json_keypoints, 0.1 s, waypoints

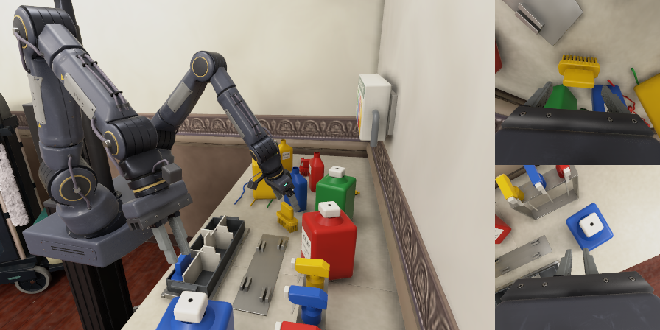R 438 -341 252, 35 -13 -93, -35 -94 0, 20. L 553 183 98, 29 27 -92, -69 73 0, 95. Base. Camera 707 -747 593, -28 89 -35, 96 28 -4
{"right": {"points": [396.2, -325.4, 363.3, 445.3, -322.2, 252.0, 431.2, -360.1, 252.0]}, "left": {"points": [518.6, 150.8, 208.7, 513.8, 225.1, 98.3, 592.9, 141.0, 98.6]}, "base": [0.0, 0.0, 0.000]}

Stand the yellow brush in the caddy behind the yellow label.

{"right": {"points": [396.2, -325.7, 363.4, 445.3, -321.8, 252.1, 431.6, -359.9, 252.1]}, "left": {"points": [518.3, 152.4, 204.2, 513.6, 225.6, 93.1, 593.2, 142.0, 94.5]}, "base": [0.1, 0.0, 0.001]}
